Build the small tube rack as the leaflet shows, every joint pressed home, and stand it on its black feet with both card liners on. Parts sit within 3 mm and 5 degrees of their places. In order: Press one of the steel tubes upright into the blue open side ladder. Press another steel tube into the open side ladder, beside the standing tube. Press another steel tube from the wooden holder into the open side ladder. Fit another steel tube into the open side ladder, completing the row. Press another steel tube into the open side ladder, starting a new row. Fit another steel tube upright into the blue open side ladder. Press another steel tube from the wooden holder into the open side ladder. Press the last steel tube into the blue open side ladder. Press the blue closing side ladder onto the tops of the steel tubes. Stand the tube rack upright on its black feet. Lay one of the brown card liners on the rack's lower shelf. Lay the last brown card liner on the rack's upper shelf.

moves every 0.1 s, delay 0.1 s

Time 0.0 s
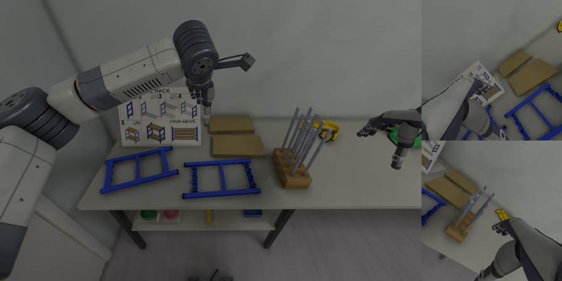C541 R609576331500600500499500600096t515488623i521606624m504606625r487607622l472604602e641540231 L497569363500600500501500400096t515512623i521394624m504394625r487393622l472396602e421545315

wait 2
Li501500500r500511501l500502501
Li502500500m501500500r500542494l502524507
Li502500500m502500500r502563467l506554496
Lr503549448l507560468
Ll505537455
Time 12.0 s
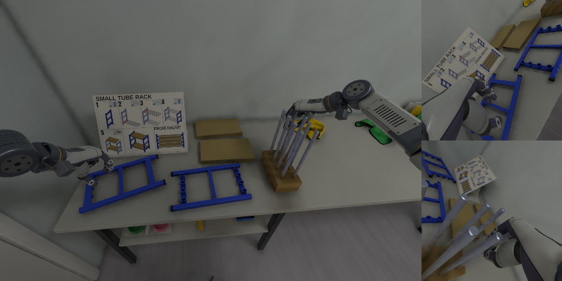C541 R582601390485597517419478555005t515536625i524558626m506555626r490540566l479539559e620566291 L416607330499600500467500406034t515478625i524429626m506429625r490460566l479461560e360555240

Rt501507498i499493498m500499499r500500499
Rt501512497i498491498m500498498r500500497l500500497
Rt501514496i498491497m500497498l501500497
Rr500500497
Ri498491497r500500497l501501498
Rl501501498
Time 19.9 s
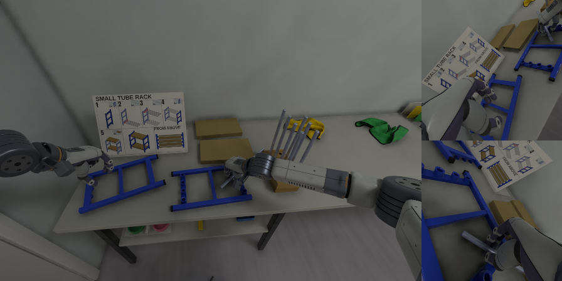C541 R523653365501599515433490573006t515534624i524555625m507556625r490541565l479539558e606585297 L415607330499600500467500406034t515478625i524429626m506429625r490460566l479461560e360555240

Ri497483493r500500497
Rt504531485r500500497l501500498
Rr500500497l500500498
Rr500500497l500500498
R500498500
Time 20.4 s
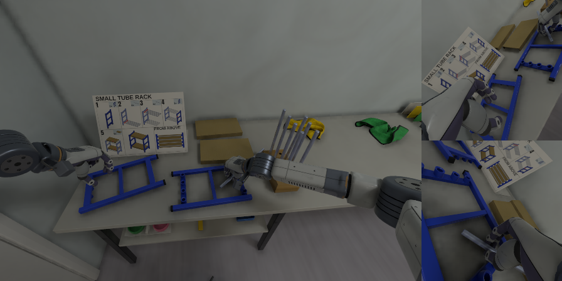C541 R523653365501599515433490574004t516536624i525555626m509556624r490540560l479539555e606585297 L415607330499600500467500406034t515478625i524429626m506429625r490460566l479461560e360555240

R500490500r500501497l500501498
R500480500
R499471500499500502500e506481504
R498465499496500505500i495485493m496485493r499501499l500501499e507478504
R496459499492500509500
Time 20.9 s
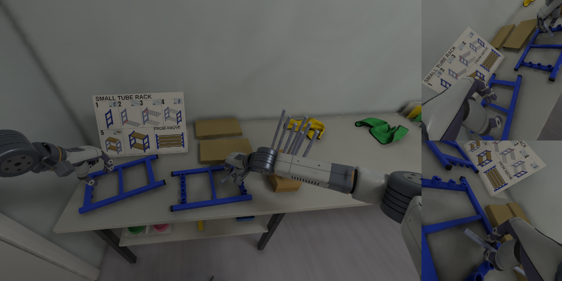C541 R523644364500599514433489574003t516537623i525554625m508556624r490541557l479540552e608581297 L415607330499600500467500406034t515478625i524429626m506429625r490460566l479461560e360555240

R494456497489500512500
R493454497488500514500t503521490i497486494r500502499l500501499
R493454497487500515500
R492456497487500515500
R490459496487500514500t503511495i495491496m501497499
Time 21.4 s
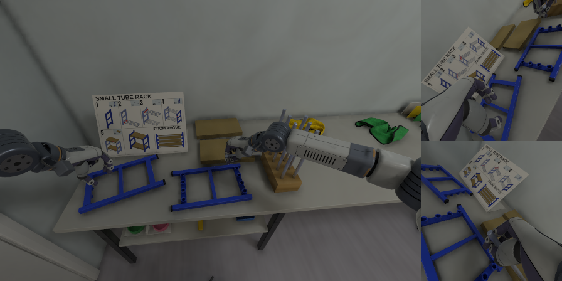C541 R519622362478598495436489576000t516555617i525546623m504544619r490543556l478542551e611571298 L415607330499600500467500406034t515478625i524429626m506429625r490460566l479461560e360555240

R488463494487500514500t502502500i497496499m501500502
R487466493487500515500t502503499i497495498m501499501e499496502
R486469492487500515500t502505498i496492497m501498500
R485469492487500515500t502509495i495489495m500496498
R483472491487500514500t502513492i495487494m500496498
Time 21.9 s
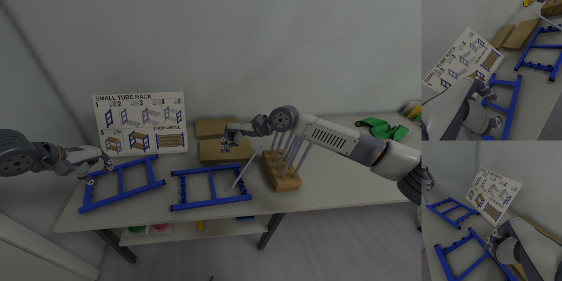C541 R513606359458588477438491578000t516556617i524548624m505542619r490543556l478542551e612569298 L415607330499600500467500406034t515478625i524429626m506429625r490460566l479461560e360555240

R489483494492500509500i497486493m500498500
R495493497496500504500
Ri495490495
Rt503512493
R500500500t501504499i497496498m500502501r500501498l500501498
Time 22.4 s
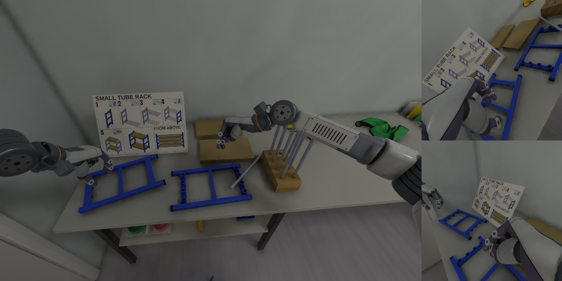C541 R508598356447578467439492579000t516557617i525544623m505540619r490543556l478542551e611570299 L415607330499600500467500406034t515478625i524429626m506429625r490460566l479461560e360555240

Rt500497503i498499499m500505503
Rt499489506i499503500m500509504r500501498
R501498498501499500500t498486505i500503500m500510504 L503501501500502500500t500497500i500502500m500501500
R503491493505496498500t498481505i501507501m500514505r500499501l501498502 L513503504499507500500t500489498i500506499m500505499r500500499l500500499
R506484488508493497500t497474506i502514502m499521506r500498507l501497505 L524505508499512500500t500496499i500503499m500502499r499500500l501500500
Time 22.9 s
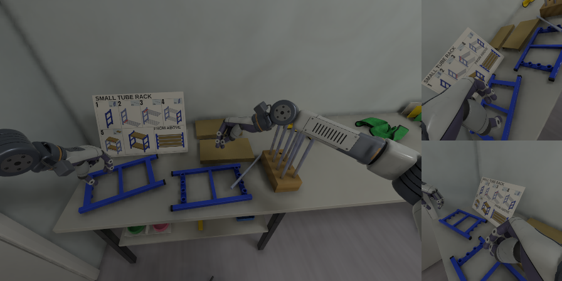C541 R508598355448579467438491578000t516556619i525549624m505543619r490544554l478543549e611570299 L416607331499600500465500406032t515476624i524430626m506430625r490460566l479461560e360555240

R508477484511490496500t497470506i503518502m499525506r500497511l501497508 L533507511498516501500t500501500m500501500
R510474481513489495500t496470507i503518503 L537508513498519501500i500499501
R511472479514488495500t497479503i501510501m501513503 L539509514498520501500i500499501
R511472479514488495500t500494501i498503500r500500502l500500502 L539509513498520500500
R510472479514487495500t501498500l500500502 L540509513498521500500r501500500
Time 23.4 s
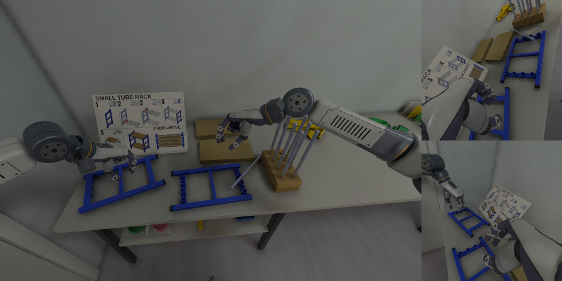C541 R513586347459588477425482564026t512526624i527568626m505568625r490541565l479539557e616565295 L433610336498600497439496420028t515475624i524432626m506432625r490460566l479461560e363563255

R510473479513488494500t501500500i498500500m501500500 L539508513498521501500
R510473479513488494500t501500500e508484493 L540509514499521501500
R511472479514488495500t501500500e508483492 L540509514499520501500
R511472479514487495500i499500500 L540509513498520501500
R511473478513488495500t501501500i499499500 L539508513498520500500
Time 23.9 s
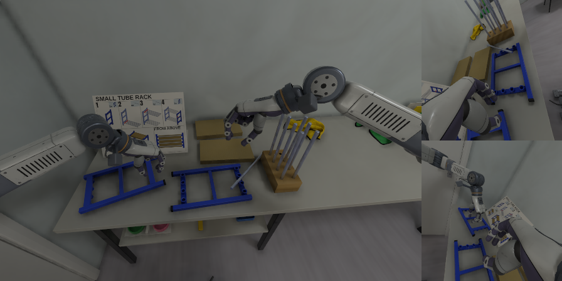C541 R519574337471595492412477542027t514526624i525568626m506568625r490541566l478539559e620559291 L452616343495600495416493446028t515475624i524432626m506432625r491460566l479461560e373572276

R510473479513488495500 L539509513498520500500
R510475480512489495500 L539509513498520500500
R508479483510490496500 L539508513499520501500e536505535
R506484487508493497500 L539508513499520501500
R503492493504496498500 L539508513498520501500
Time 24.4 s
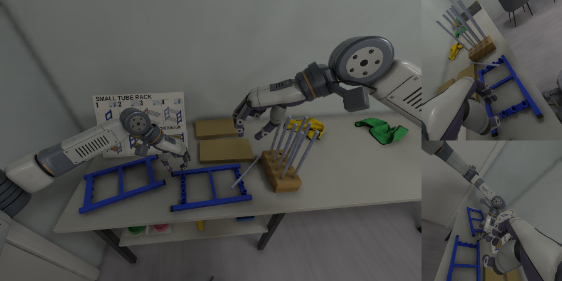C541 R524561329479597507405478520026t515526624i524567626m506568625r490541566l478539559e624553288 L471619350492600494403491479028t515475624i524432626m506432625r491460566l479461560e389577294

L540509513498520500500
L540509513498520501500
L539509513499520501500
R501500500 L539508513499520501500
L538509512498520500500
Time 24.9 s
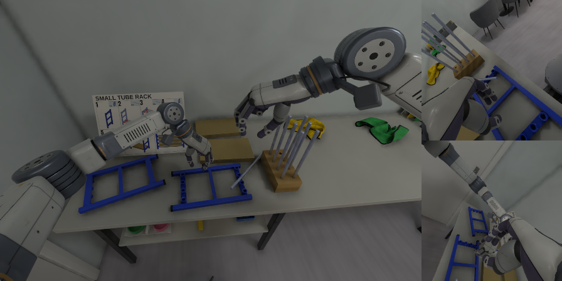C541 R525560327480598509404479517026t515526624i524567626m506568625r490541566l478539559e624552287 L488623355489599494401490509028t515475624i524432626m506432625r491460566l479461560e412578308

L532507510498517500500
L524505508499512500500
L512503505500506501500
hold
hold
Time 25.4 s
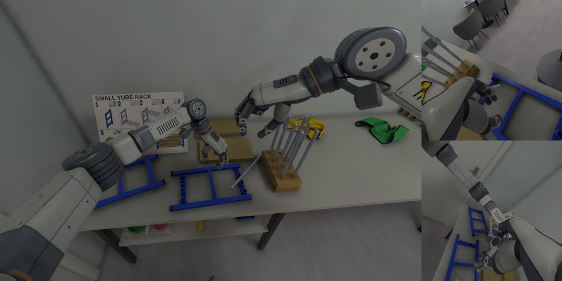C541 R525560327480598509404478517026t515526624i524567626m506568625r490541566l478539559e624552287 L502626360487599494407489534028t515475624i524432626m506432625r491460566l479461560e433578314

hold
hold
B503501494
B510501480
L500500500 B519501462
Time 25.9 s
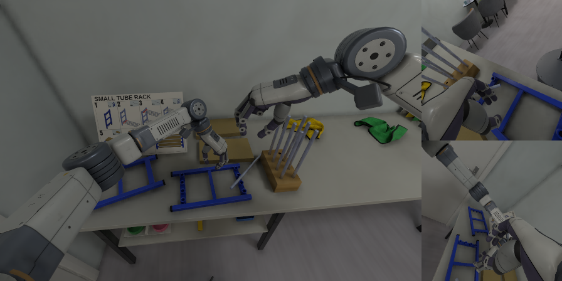C541 R525560328480598509404478517026t515526624i524567626m506568625r490541566l478539559e624552288 L502626360487599494407489534028t515475624i524432626m506432625r491460566l479461560e433578314

B526503446
B531505436
B532506433
B531507435
B526508441
